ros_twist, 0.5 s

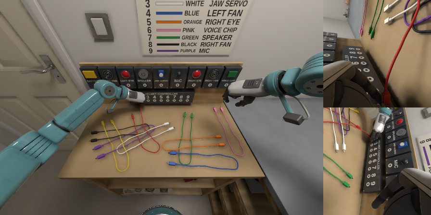R 491 -271 199, 35 -24 -91, 57 82 0, 11, tips 15 28 125, 15 65 125, 6 44 74. L 650 120 57, 60 1 -80, -2 100 0, 0, tips 18 -37 125, 16 -58 126, 6 -36 72. Base. Head 0 46. Camera 177 0 493, 70 0 -72, 0 -100 0

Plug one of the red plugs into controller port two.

right_twist: {linear: {x: 0.000, y: 0.000, z: 0.000}, angular: {x: 0.00, y: 0.00, z: 0.00}}
right_gripper: {position: 0.011}
right_thumb: {thumb_x: 0.000, thumb_y: 0.000, thumb_z: 0.000}
right_index: {index_x: 0.000, index_y: 0.000, index_z: 0.000}
right_middle: {middle_x: 0.000, middle_y: 0.000, middle_z: 0.000}
left_twist: {linear: {x: -0.016, y: -0.006, z: 0.002}, angular: {x: 0.00, y: -0.01, z: 0.04}}
left_gripper: {position: 0.000}
left_thumb: {thumb_x: 0.000, thumb_y: 0.000, thumb_z: 0.000}
left_index: {index_x: 0.000, index_y: 0.000, index_z: 0.000}
left_middle: {middle_x: 0.000, middle_y: 0.000, middle_z: 0.000}
cmd_vel: {linear: {x: 0.000, y: 0.000}, angular: {z: 0.000}}
head: {pan: 0.00, tilt: 0.00}
